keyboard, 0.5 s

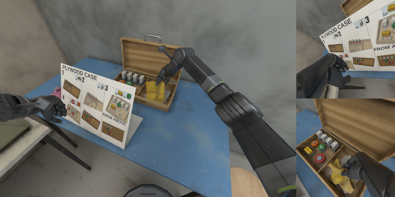R 54 439 544, -50 81 -30, 5 37 93, 0, tips 15 40 126, 21 54 127, 3 55 127, -13 47 122, -28 49 109. L -341 384 264, 0 100 0, 8 0 -100, 17, tips 15 -31 124, 21 -63 125, 4 -62 125, -13 -63 122, -28 -65 109. Base. Head 0 42. Camera 560, 0 72 69, 100 0 0

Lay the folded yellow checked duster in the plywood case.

R> d8 f26 w18 i4 l2
